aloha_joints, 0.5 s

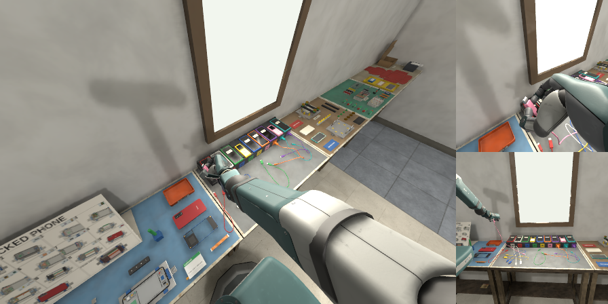R joints -80 11 127 -14 58, 125 558 314, -41 58 -71, 80 60 2, 6, tips 19 30 106, 19 56 108, 6 45 62. Torso joints 698. Base. Head 52 50. Camera -12 234 825, 40 51 -77, 79 -62 0
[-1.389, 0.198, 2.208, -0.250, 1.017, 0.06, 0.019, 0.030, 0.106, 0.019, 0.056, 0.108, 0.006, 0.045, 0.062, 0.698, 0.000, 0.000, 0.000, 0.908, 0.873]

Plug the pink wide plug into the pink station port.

[-1.429, 0.111, 2.158, -0.112, 1.017, 0.00, 0.019, 0.033, 0.104, 0.020, 0.048, 0.103, 0.006, 0.045, 0.062, 0.698, 0.000, 0.000, -0.001, 0.908, 0.873]
